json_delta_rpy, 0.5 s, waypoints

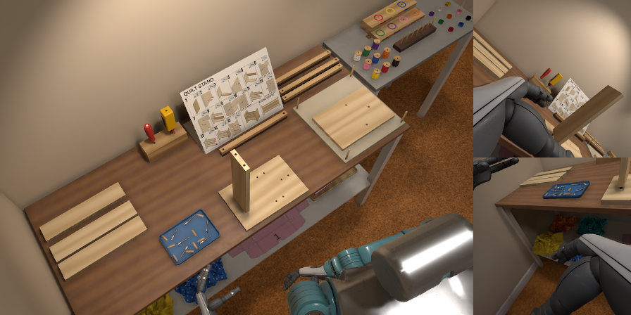R 158 191 873, -67 46 -58, 69 67 -27, 96, tips 15 -12 123, 21 104 125, 4 107 125. L 210 446 1021, 71 -70 3, -70 -71 3, 96, tips 15 12 123, 22 -106 124, 4 -107 125. Base. Camera -158 419 2397, 51 -5 -86, -13 -99 -2

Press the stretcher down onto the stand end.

{"right": {"position": {"x": 0.5, "y": 1.3, "z": -0.2}, "rotation": {"roll": -0.1, "pitch": 0.1, "yaw": 0.1}, "thumb": {"thumb_x": 0.2, "thumb_y": 0.6, "thumb_z": 0.0}, "index": {"index_x": 0.0, "index_y": 1.8, "index_z": -0.7}, "middle": {"middle_x": 0.0, "middle_y": -0.1, "middle_z": 0.0}}, "left": {"position": {"x": 0.5, "y": 1.8, "z": -1.0}, "rotation": {"roll": -0.1, "pitch": 0.0, "yaw": -0.1}, "thumb": {"thumb_x": 0.0, "thumb_y": 0.2, "thumb_z": 0.2}, "index": {"index_x": -0.1, "index_y": 0.1, "index_z": 0.0}, "middle": {"middle_x": -0.1, "middle_y": -0.2, "middle_z": 0.0}}, "base": {"forward": 90.2, "left": 86.8, "turn_left": 9.1}}
